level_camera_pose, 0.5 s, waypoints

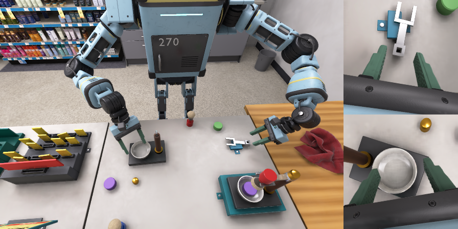R -155 601 322, 33 84 -43, -80 0 -60, 73. L 392 626 376, -57 82 5, 10 0 99, 46. Base. Camera 1491, 0 77 64, 100 0 0
R461650330533584457420500440073 L598657344443582505510500599046 B500500500

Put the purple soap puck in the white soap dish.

R435657298510596476408499461073
